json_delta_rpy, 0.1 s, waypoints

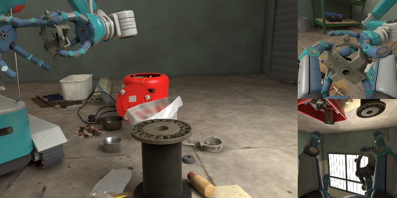R 462 53 410, 85 40 -35, -6 73 68, 126, tips 0 -73 123, 72 0 123, 0 71 124, -72 0 123. L 451 107 434, -4 -99 -13, -59 -8 80, 78, tips 0 44 122, 47 0 123, 0 -47 123, -45 0 123. Camera 989 -177 413, -65 72 -23, 75 66 -3

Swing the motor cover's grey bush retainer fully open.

{"right": {"position": {"x": 2.0, "y": 5.7, "z": -10.7}, "rotation": {"roll": -1.4, "pitch": 9.1, "yaw": -2.6}, "thumb": {"thumb_x": 0.0, "thumb_y": 0.1, "thumb_z": 0.0}, "middle": {"middle_x": 0.0, "middle_y": 1.8, "middle_z": -1.2}, "ring": {"ring_x": 0.1, "ring_y": 0.0, "ring_z": 0.0}}, "left": {"position": {"x": 0.7, "y": 0.2, "z": 0.4}, "rotation": {"roll": 0.1, "pitch": 0.0, "yaw": 0.0}, "grip": 0.51, "thumb": {"thumb_x": 0.0, "thumb_y": -37.2, "thumb_z": -14.2}, "index": {"index_x": -54.0, "index_y": 1.0, "index_z": -26.0}, "middle": {"middle_x": 2.0, "middle_y": 54.0, "middle_z": -25.0}, "ring": {"ring_x": 52.0, "ring_y": 1.0, "ring_z": -26.0}}}
